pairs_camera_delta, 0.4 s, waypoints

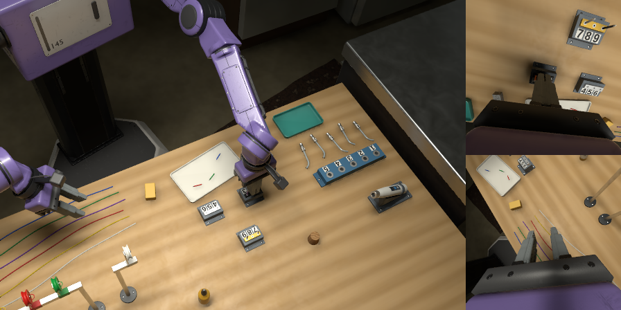R -360 118 1143, 53 42 74, 4 86 -51, 30. L 53 87 1291, -2 57 82, -86 41 -30, 2. Camera 1199, 5 -52 -86

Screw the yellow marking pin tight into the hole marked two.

R: position x=+0 y=+0 z=+0 | L: position x=+1 y=+0 z=+0 rotation rx=-0.7 ry=+7.8 rz=+13.2 grip=+10
